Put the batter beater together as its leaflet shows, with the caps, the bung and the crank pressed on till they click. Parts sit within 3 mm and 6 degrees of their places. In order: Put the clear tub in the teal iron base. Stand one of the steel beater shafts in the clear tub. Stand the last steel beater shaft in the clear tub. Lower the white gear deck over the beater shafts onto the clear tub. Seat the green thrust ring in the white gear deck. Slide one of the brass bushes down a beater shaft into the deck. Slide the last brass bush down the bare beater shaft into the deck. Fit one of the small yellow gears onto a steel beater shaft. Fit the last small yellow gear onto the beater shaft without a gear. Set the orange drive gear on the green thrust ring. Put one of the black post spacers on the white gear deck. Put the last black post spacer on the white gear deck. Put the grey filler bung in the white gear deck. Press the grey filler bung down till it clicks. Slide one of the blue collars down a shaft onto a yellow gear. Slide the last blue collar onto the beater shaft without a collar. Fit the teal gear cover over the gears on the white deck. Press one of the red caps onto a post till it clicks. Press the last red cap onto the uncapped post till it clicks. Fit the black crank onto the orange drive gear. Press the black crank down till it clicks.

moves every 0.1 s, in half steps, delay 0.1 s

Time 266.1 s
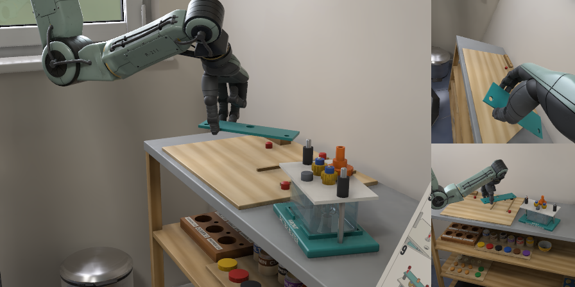C516 R505578568501600500545500589053t519520649i531592650m508592650r486551568e422547577

R560454448498536498500
R560458446498536498500
R560460446498536498500
R560462446498536498500
R560466446498536498500
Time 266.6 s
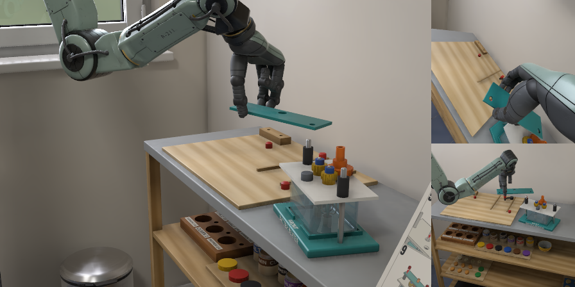C516 R521567553501600498573500569053t519520649i531592650m508592650r486551568e434543570

R560470446498536496500
R560476446498536496500
R560480448498536498500t506547485m499476492r500501500
R560490448498536498500
R558502449498536498500
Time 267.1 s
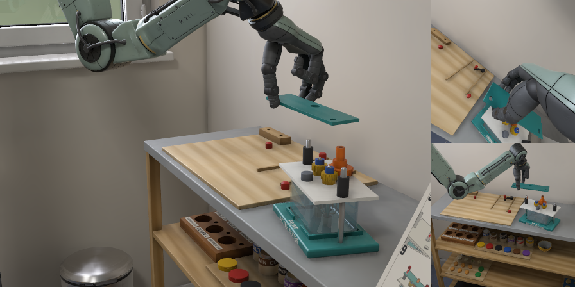C516 R538561539501600498592500540053t520519649i531592650m508592650r486552568e444537563

R551520453496532499500
R544534462496526499500
R529546476498518498500
R516550486498510496500
R507544493
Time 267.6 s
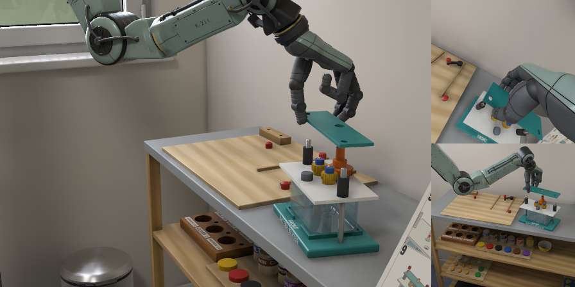C516 R549570529500600497598500519053t521519649i531592650m508592650r486552568e448535562

R500532500498502498500
R498516502
hold
R500500502
hold
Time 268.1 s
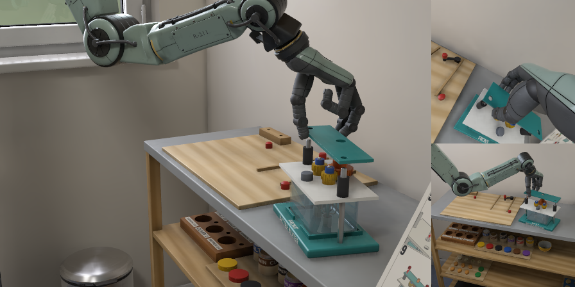C516 R549574529501600496598500518053t521519649i531592650m508592650r486552568e447535563

Rt503547485
hold
hold
R498502500498498500500
R498506500496498500500
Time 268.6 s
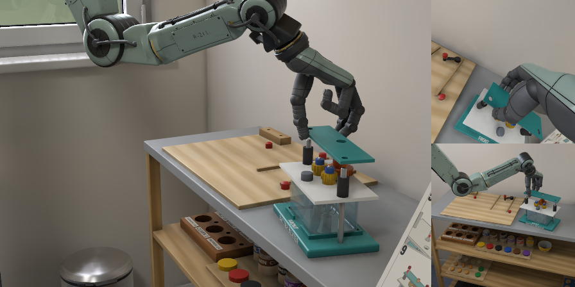C516 R549575529501600495598500519053t520519649i531592650m508592650r486552568e446536563

R498510500
R498510500498498498500
hold
R500500500498500500500
hold
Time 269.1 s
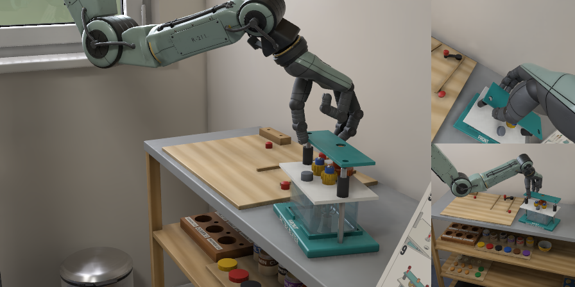C516 R549577529501600493598500520053t520519649i531592650m508592650r486552568e446536563

hold
hold
R500500500
R500502500500502500500
R500504500500504500500
R500506500
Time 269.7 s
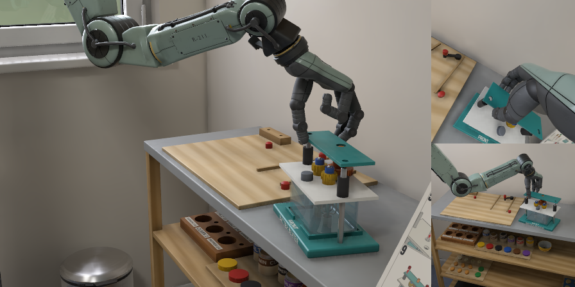C516 R549577529501600493598500518053t520519649i531592650m508592650r486552568e446536563

R498506500
R498506500
R500506500
R500506500
R500506502
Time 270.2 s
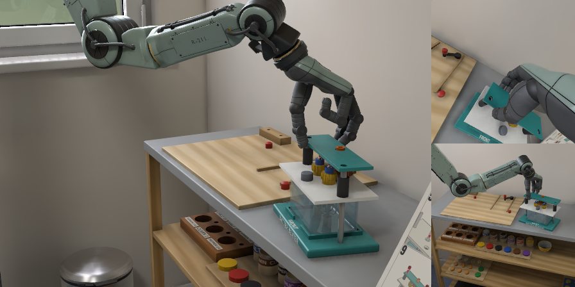C516 R549579529501600494598500518053t520519649i531592650m508592650r486552568e445536564

R500508502
R500508500
R500508500
R500510500
R500510500
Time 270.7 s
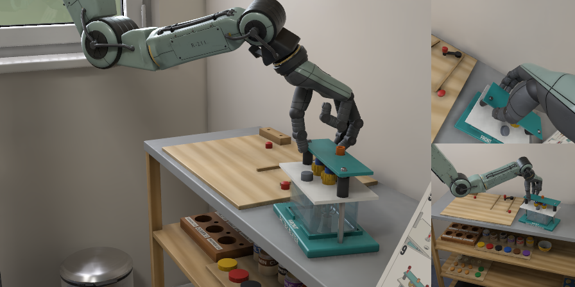C516 R549582529501600494598500518053t520519649i531592650m508592650r486552568e445537564

R500508500
hold
hold
R500500500
hold
hold
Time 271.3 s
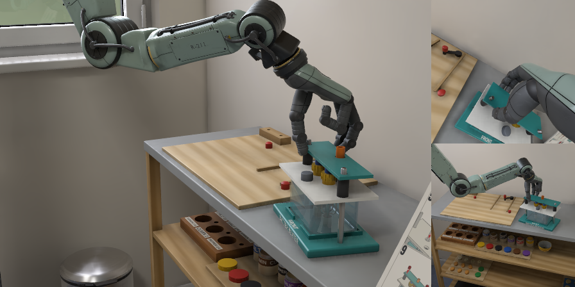C516 R549582529501600493598500518053t520519649i531592650m509592650r486552568e445537564

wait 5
Rt502534492i498483497m499483495
Rt500510499i499495500m500495499
Rt500499500i500501500m500501500
hold
Ri500501500
Rt500500499m500501500
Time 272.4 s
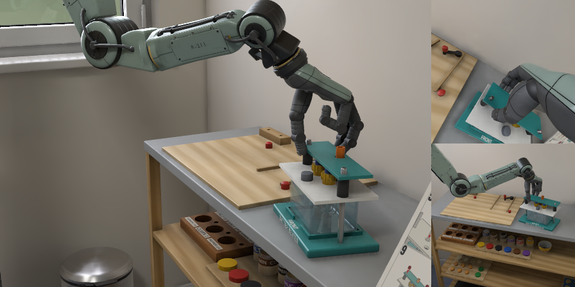C516 R549582529501600493598500518059t520517649i531594650m509594650r486552568e445537564

Rt500498500i500503500m500503500
Rt500493500i500507500m500507500r500498504
Rt500493500i500509500m500508500r500497507
Rt500497500i500505500m500504500r500497508
R500498500t500501500i500501500m499500500r500499507
R500494500i500497500m500498500r500500505
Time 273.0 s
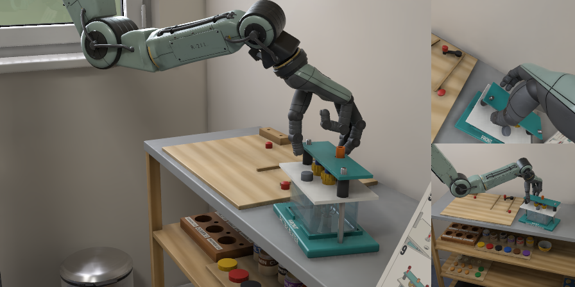C516 R549582529501600493598500518072t520511649i531602650m508601650r487548576e445537564

R500490500
R500482500
R500474500
R500476500
R500486500
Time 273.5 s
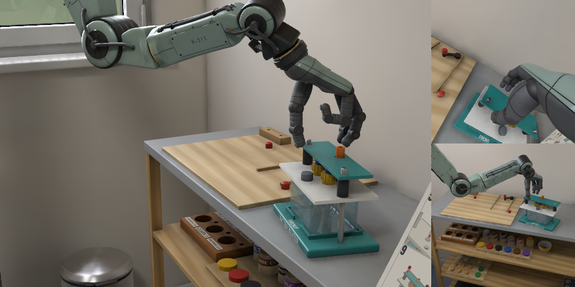C516 R549577529501600493598500518069t520512649i531599650m509600650r487549579e446536564

hold
R500498500
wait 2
Ri500501500
Rt499497501i498505501m499493497
Rt499489501i495513501m498474486
Rt500481500i493518500m498459464
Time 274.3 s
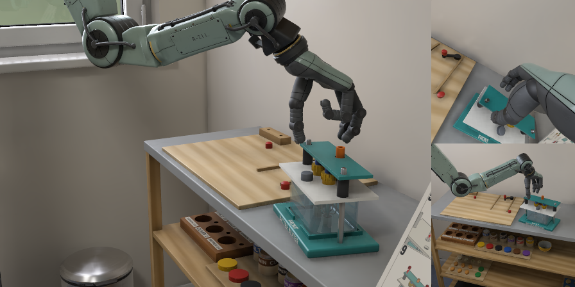C516 R549576529501600493598500518070t519510649i530603651m508595648r487549579e446536563

Rt501480498i493517498m500463450
Rt501486498i494512497
Ri496506498m501495478
Rm501500491
hold
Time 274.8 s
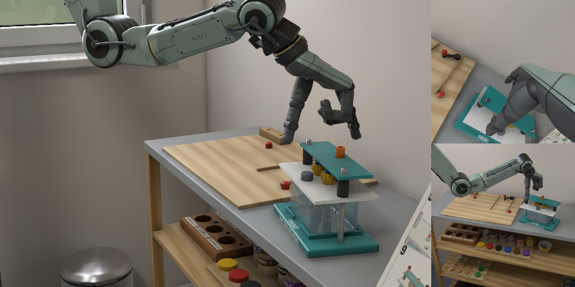C516 R549576529501600493598500518083t520487648i520625648m507552593r487549579e446536563

hold
R500496502t500502501i500493502
R498492502t500505501i500489501
R498490500t500508501i500487501
R498488502t500511501i500489500
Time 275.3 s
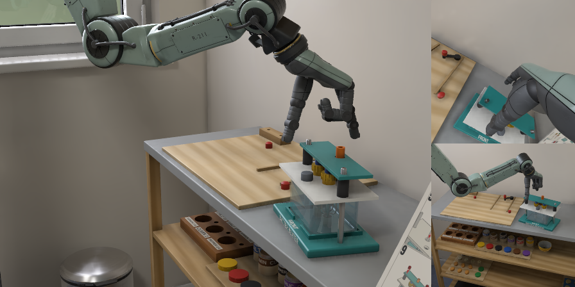C516 R549575529501600493598500518076t520490648i520615650m508553590r487549579e446536564

R499484504t499510500i499490500
R497484508502500500500t499507499i499490500
R496488513t500505499i500490500
R494494517t500507500i500490500
R491502521t500509500i500489500
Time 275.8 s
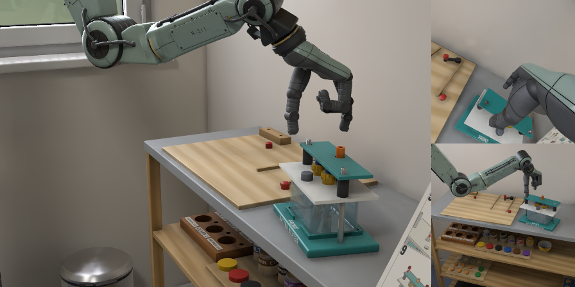C516 R548572531501600494598500518054t520503649i519599650m508553590r487549579e445537565

R489508526502502500500t500511500i500489500
R490514529t500510500i501489500
R488518532502502500500t500510500i501489500
R486524534502502500500t500510500i500495500
R486530534502502500500t500511500i500496500
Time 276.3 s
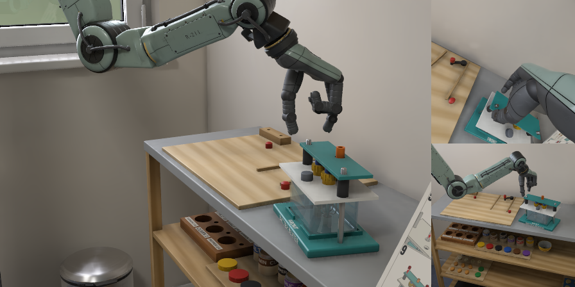C516 R545575539501600495599499516030t519519649i520582650m508553590r487549579e440541570

R486534536502502500500t500511500i500498500
R486536536502502500500t500503499i500495499m500500499
R486538534504502500500t502516496i503481495m500500497r500500498
R486538534t500502500i500500501m500499500r500500501
R484538534t500502501i499505502m500500501r500500501
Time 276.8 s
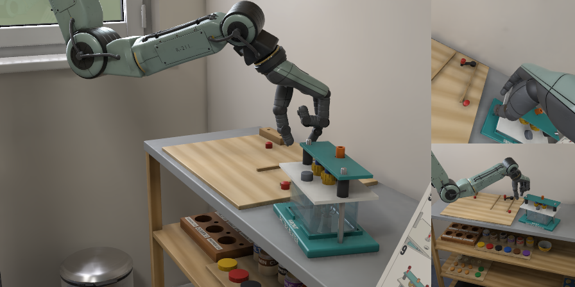C516 R541585549501600498599499514007t520535647i522569648m508553588r487549578e433544575

R486538532502502498500i498510502
R488538530
R490538529502502500500
R491534525i500501500
R491532521502500500500
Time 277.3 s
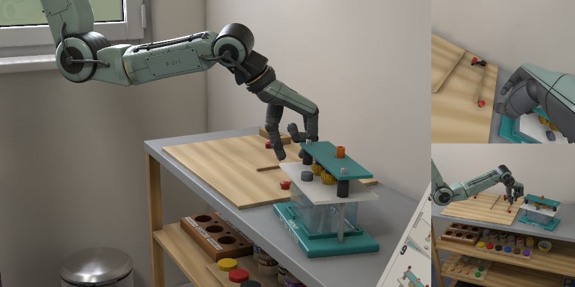C516 R538595557502600499599498513014t520533649i520579650m508553590r486549580e426547579

R492526517
R494522513
R495518509
R497516506
R499512504502502500500
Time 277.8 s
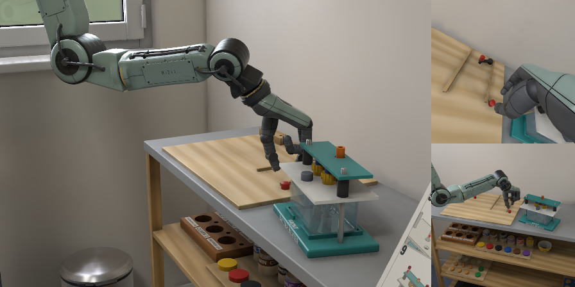C516 R536602561502600500599498513014t520533649i520579650m508553590r486549580e424547581

R500506502
R500502500
hold
hold
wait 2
R500506500
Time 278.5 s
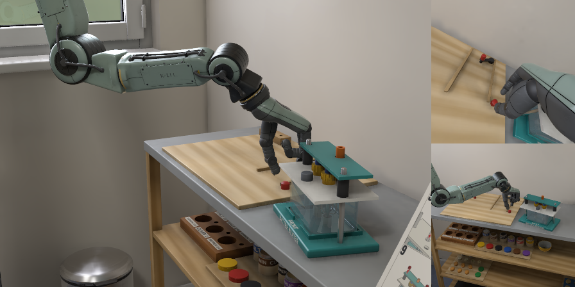C516 R536603561502600501599498512014t520533649i520579650m508553590r486549580e424547581

R500516500
R500526500
R500532500
R500528500
R500520500
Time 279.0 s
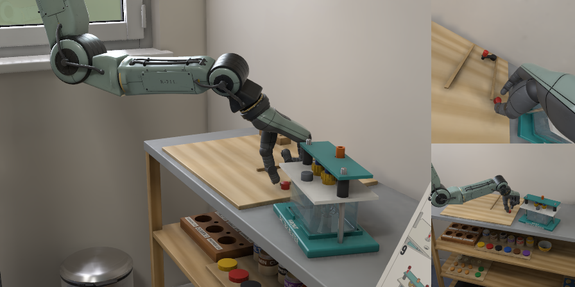C516 R536610561502600501599498512014t520533649i520579650m508553590r486549580e424547581

R498510500
hold
hold
Rt500502500i500499500
Rt499506500i500495500
hold
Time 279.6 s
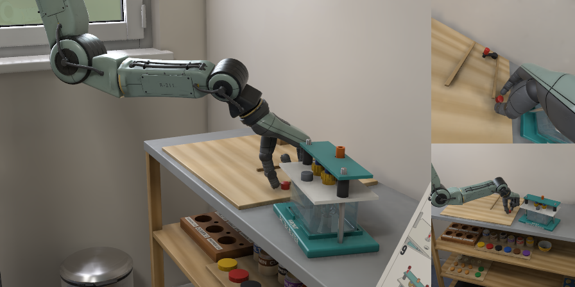C516 R536611561502600501599498512012t520534649i521578650m508553590r486549580e424547581

Rt500505500i501495500
Rt500505500i500495500
Rt500501499i500498499
Rt501505498i501495498m500500498r500500499
Rt501509497i501492497m500499496r500500496
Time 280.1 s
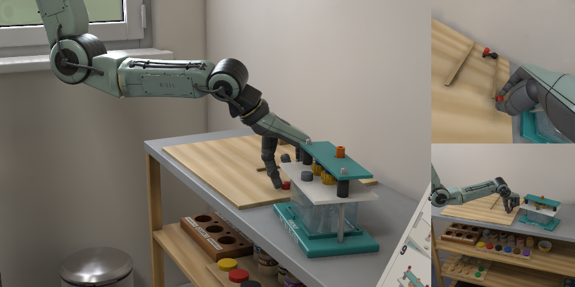C516 R536611561502600501599498512006t519539649i521574650m508553590r486549580e424547581

Rt501511497i501491497
Rm500500496r500500496
Rt501509498m500500496r500500497
Rm500500496r500500497
Ri501492498m500500496r500501497
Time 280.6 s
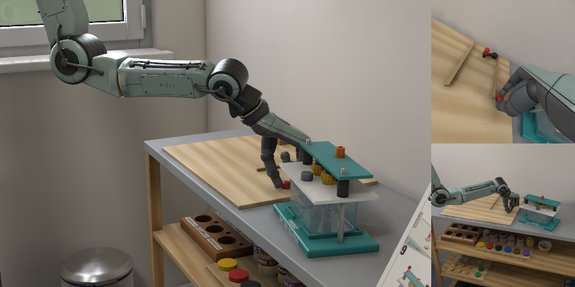C516 R536611561502600501599498512004t519540648i521573649m508552584r487549574e424547581

hold
R500492500m500500496r500501497
R502482498
R503466494m500500497r500501497
R504452485
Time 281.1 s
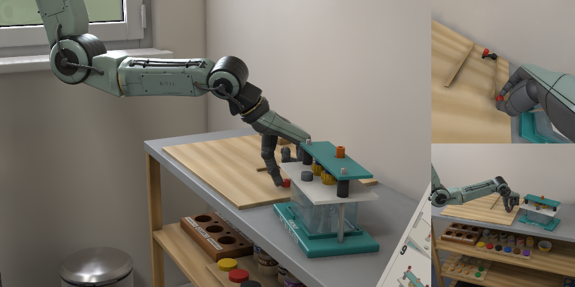C516 R536609561502600501599498512004t519540649i521573650m508553578r486550570e424547581

R507436475500502500500m500501498r500501498
R510424465500504500500
R513418456500506500500
R516418450500506502500
R518420447500504502500
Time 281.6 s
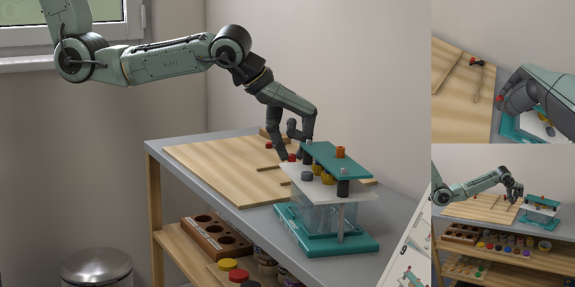C516 R538589552503600500600497508004t519540648i521573650m508554576r486551567e430545576

R517424445500506500500
R516434448500506500500
R514448452500504502500
R512466462500504502500
R509484471498504500500
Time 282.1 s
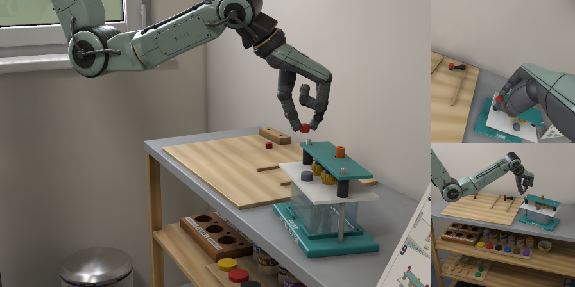C516 R543571538502600501600498504004t519540648i521573650m508554576r486551567e439541569

R506500483
R503510494
R500508498
hold
hold
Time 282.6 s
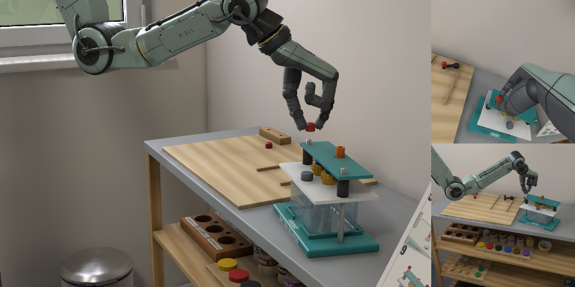C516 R543572535502600500600498503004t519540648i521573650m508554576r486551567e439540568

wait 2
R500502500
R498504500
R498508500
R498508500
R498508500
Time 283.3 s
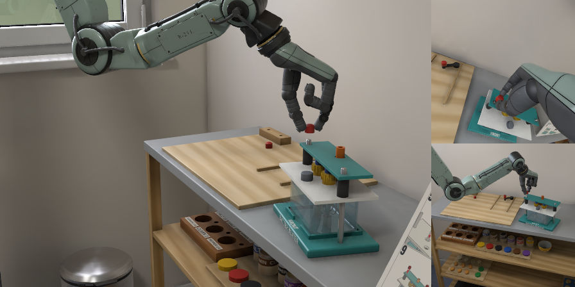C516 R543573535502600500600498503004t519540648i521573650m508554576r486551567e439540568

R498508500
R498508500
R500508500
R500506500
R500506500
